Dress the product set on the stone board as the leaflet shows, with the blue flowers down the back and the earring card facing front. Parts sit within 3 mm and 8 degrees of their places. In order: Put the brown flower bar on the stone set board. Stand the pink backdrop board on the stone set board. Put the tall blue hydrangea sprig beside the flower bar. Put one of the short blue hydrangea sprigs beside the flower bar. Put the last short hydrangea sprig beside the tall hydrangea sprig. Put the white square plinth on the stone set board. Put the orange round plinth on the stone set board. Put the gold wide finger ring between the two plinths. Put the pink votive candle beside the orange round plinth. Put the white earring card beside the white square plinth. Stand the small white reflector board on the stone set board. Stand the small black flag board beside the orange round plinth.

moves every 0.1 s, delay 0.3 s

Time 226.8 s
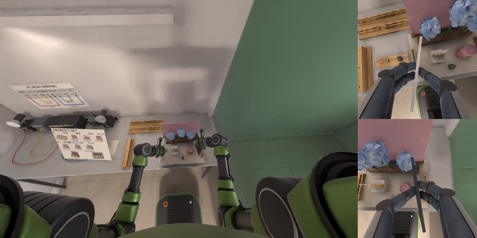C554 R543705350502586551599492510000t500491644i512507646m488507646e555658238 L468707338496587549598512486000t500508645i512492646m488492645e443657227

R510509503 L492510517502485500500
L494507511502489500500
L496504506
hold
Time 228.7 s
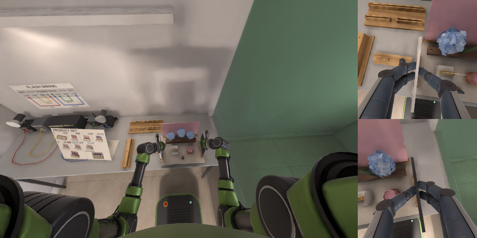C554 R550712353509585551600491498000t500491644i512506646m488507646e554658238 L464715347490587549599505510000t500508645i512492646m488492645e444658233

L500507499
L500506499
L500506499
L500506499t500476486i500523487m500522488
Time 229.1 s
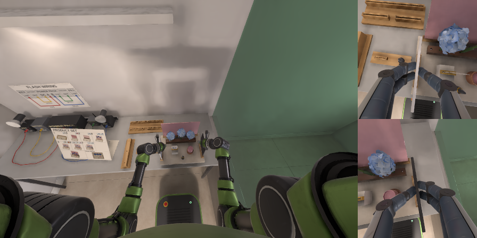C554 R550712353509585551600491498000t500491644i512506646m488507646e554658238 L464717347491587549599505510000t500508645i512492646m488492645e444658233

L500507499
L500507499
L500506499
hold
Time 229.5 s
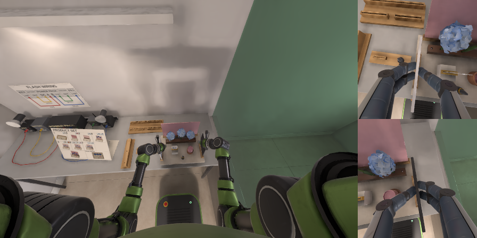C554 R550712353509585551600491498000t500491644i512506646m488507646e554658238 L464720347491587549599505510000t500508645i512492646m488492645e444658233

Rt500522488i500474484
hold
hold
L500500499500500500500
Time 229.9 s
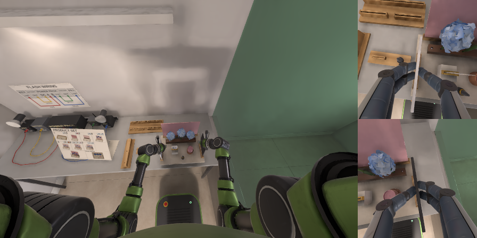C554 R550712353509585551600491498000t500491644i512506646m488507646e554658238 L464721348491586549599505510000t500507645i512492646m488492645e444658234

hold
hold
hold
L500499499
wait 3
Lt500483491i500516492m500516492
Lt500495498i500505498m500505498
L500500499t500501500i500499500m500499500
Lt500502500i500498500m500498500
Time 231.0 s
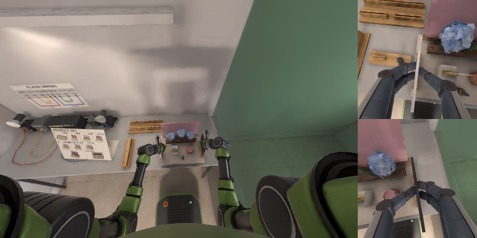C554 R550712353509585551600491498000t500491644i512506646m488507646e554658238 L464721348491586549599505510000t500509645i512491646m488491646e444658233

Lt500503500i500497500m500497500
Lt500505500i500496500m500496500
Lt500508500i500494500m500493500
Lt500506500m500496500
Lm500498501
hold
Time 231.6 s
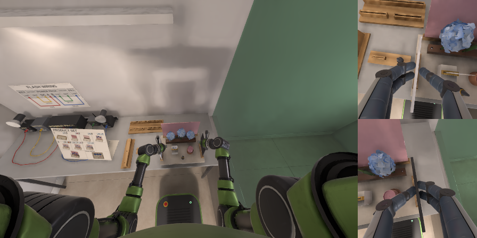C554 R550712353509585551600491498000t500491644i512506646m488507646e554658238 L464721348491586549599505510013t500516645i512486646m488485646e444658233

L500499498
L500498497
L500496495
L500490492
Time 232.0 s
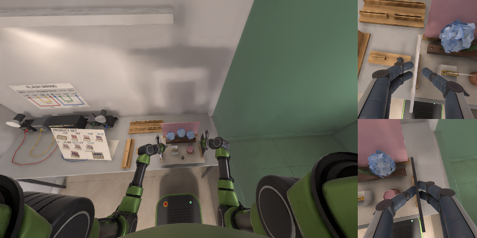C554 R550712353509585551600491498000t500491644i512506646m488507646e554658238 L464721348491586549599505510017t500518645i512484646m488484647e444658233

L500485489m500499500
L500480487
L501479487
L501480489
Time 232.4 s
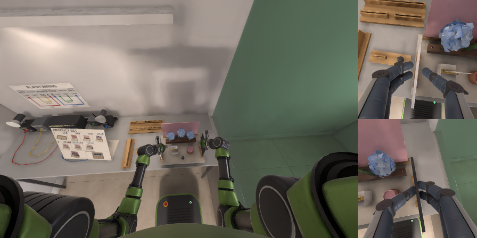C554 R550712353509585551600491498000t500491644i512506646m488507646e554658238 L464718346491586549599505510017t500518645i512484646m488484647e444658231

L501485491
L500491494
hold
hold
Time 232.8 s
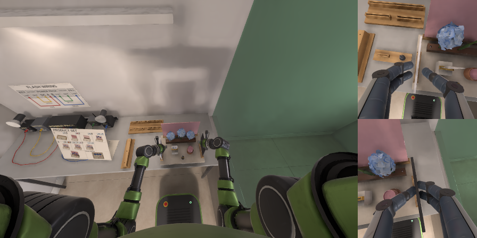C554 R550712353509585551600491498000t500491644i512506646m488507646e554658238 L465713343491586549599505510017t500518645i512484646m488483647e444658227

hold
hold
L500499499
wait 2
R500500499 L500499499
R500502499
R500504499499500501500
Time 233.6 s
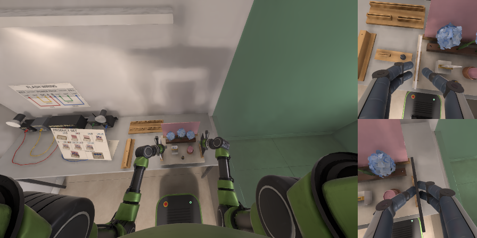C554 R550712353509585551600491498000t500491644i512506646m488507646e554658238 L465712342491586549599505510017t500518645i512484646m488483647e443657227

R501506499
R501506499498500502500
R501507499
R501507499
R500507499
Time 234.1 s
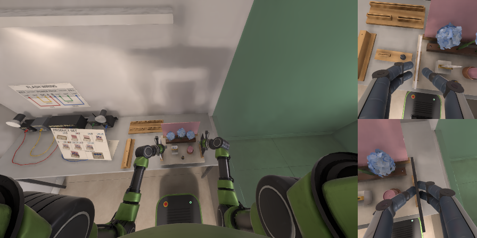C554 R550713353509586550600491498000t500491644i512506646m488507646e554658239 L465711342491586549599505510017t500518645i512484646m488483647e443657227

R500506499
R500506499
R500507499
R500507499t500522489m500479488
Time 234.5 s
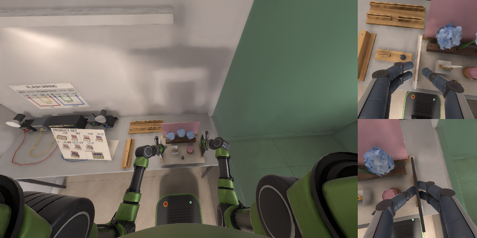C554 R551716353508587550600492498000t500491644i512506646m488507646e554658239 L465711342491586549599505510017t500518645i512484646m488483647e443657227

R500507499
R500507499
R500507499
R500507499
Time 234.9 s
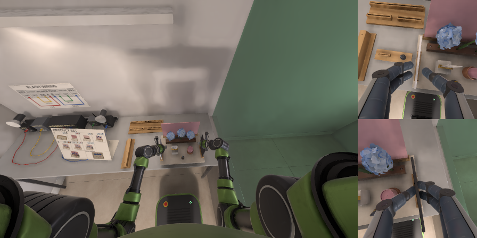C554 R551718353508587549600493498000t500491645i512506646m488507645e554658240 L465711342491586549599505510017t500518645i512483646m488483647e443657227

R500506499
R500504499
hold
hold
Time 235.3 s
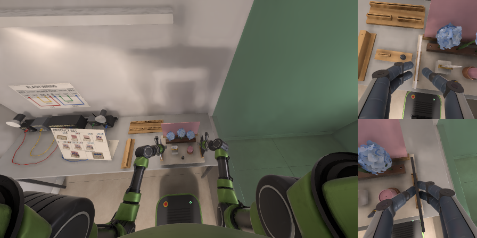C554 R551720353508587550600493498000t500491645i512506646m488507645e554658240 L465711342491586549599505510017t500518645i512484646m488483647e443657227

R500500499500500500500
hold
hold
hold
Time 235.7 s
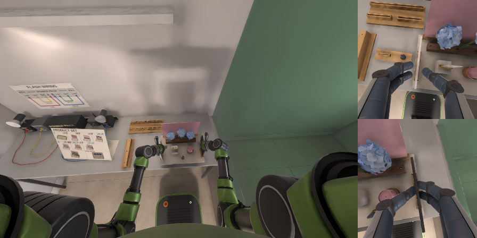C554 R551721353507586550600493498000t500491645i512506646m488507645e554658241 L465712342491586549599505510017t500518645i512484646m488483647e444657227

R500500499
R500499499
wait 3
Rt500515493i500482490m500486493
Rt500504499i500495498m500497499
Rt500499500i500501500m500501500
Rt500498500i500502500m500502500
R500500499t500497500i500503500m500503500
Rt500495500i500506500m500505500
Rt500494500i500507500m500506500
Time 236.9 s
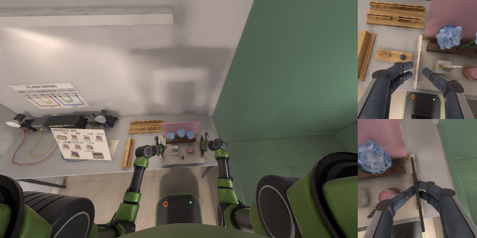C554 R551720353507586550600493498003t500489645i512508646m488509646e554658240 L465711342491586549599505510017t500518645i512484646m488483647e443657227

Rt500496500
hold
hold
Ri500501500 L499498498
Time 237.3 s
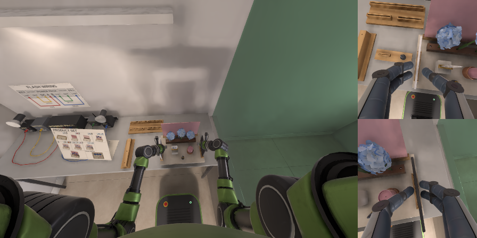C554 R551721353507586550600493498015t500483645i512515646m488515646e554658240 L465711342491586549599505510017t500518645i512484646m488483647e443657227

R500498497 L498492497
R500496494 L496484494499500500500
R500490491 L493472490
R501484489 L491461486
R501479487 L488449481
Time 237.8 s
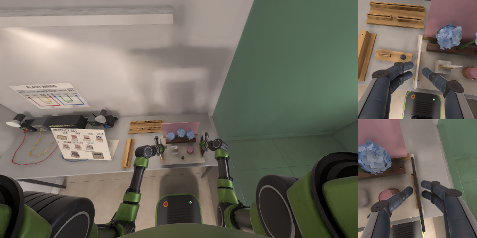C554 R551720353507586550600493498016t500483645i512516646m488516646e554658240 L464710341491586549599505510017t500518645i512484646m488483647e443657226

R501478487 L487442480
R500481488 L487444480
R500485492 L489451482
R500491495 L492463486
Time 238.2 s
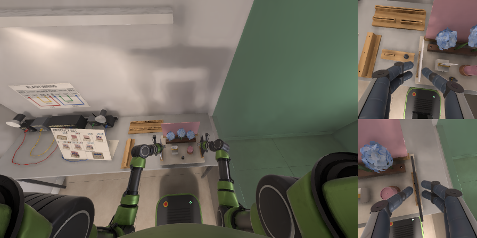C554 R551716350507586550600493498016t500483645i512516646m488516646e554658236 L461698337491587549599505510017t500518645i512483646m488483647e444657222

L495475490
L497486494
hold
hold
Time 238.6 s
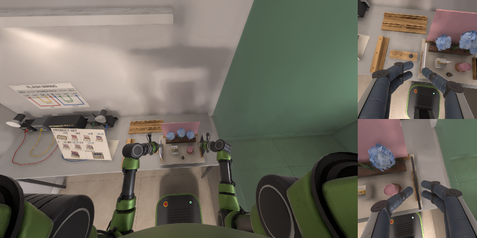C554 R551712348507586550600493498016t500483645i512516646m488516646e554658234 L458684333491587549599505510017t500518645i512483646m488483647e444656220

hold
hold
R499494496t500493500i500507500m500507500 Lt500506500i500494500m500494500
R498487493t500485500i500515500m500515500 Lt500514500i500485500m500486500
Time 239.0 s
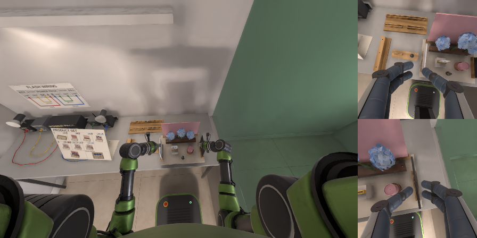C554 R551711348508586550600493498016t500483645i512516646m488516646e553658234 L458681332491587549599505510017t500518645i512483646m488483647e445656220

R497475487499500500500t500484500i500516500m500516500 Lt500515500i500484500m500485500
R495464482i500511500 Li500489500
R493452476
R492446471t500499500
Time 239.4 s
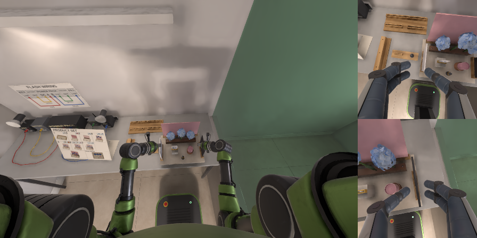C554 R550708346507587550600493498040t500470645i512528646m488527646e553657232 L458681332491587549599505510040t500529646i512472646m488472647e445656220

R492447471
R493454472
R494466478
R496477483
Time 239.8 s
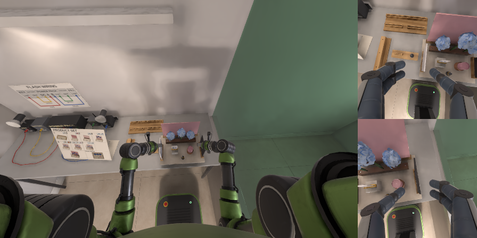C554 R548693339508587549600493498050t500466645i512533646m488533646e553656226 L458681332491587549599505510049t500534646i512467646m488467647e445656220

R498487490501500500500
hold
hold
hold
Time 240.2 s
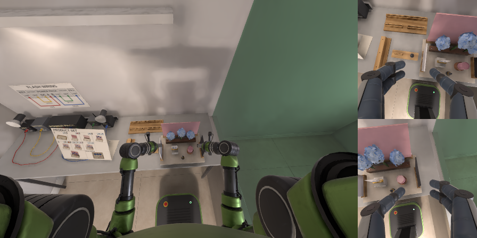C554 R547684333508587549600492498050t500466645i512533646m488533646e553655222 L458681332491587549599505510049t500534646i512467646m488467647e445656220

hold
hold
hold
hold
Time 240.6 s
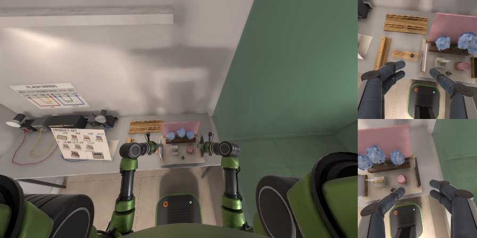C554 R547684332508586550600492498050t500466645i512533646m488533646e553655221 L458681332491587549599505510049t500534646i512467646m488467647e445656220

hold
hold
hold
hold
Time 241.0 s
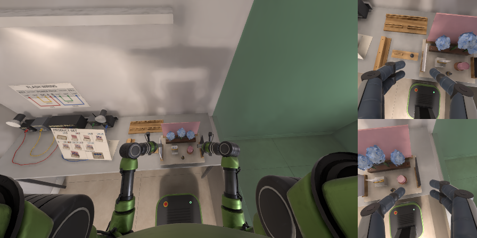C554 R547684332508586550600492498050t500466645i512533646m488533646e553655221 L458681332491587549599505510049t500534646i512467646m488467647e445656220

hold
hold
hold
hold
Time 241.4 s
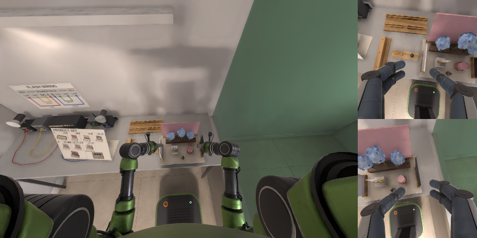C554 R547684332508586550600492498050t500466645i512533646m488533646e553655221 L458681332491587549599505510049t500534646i512467646m488467647e445656220

done
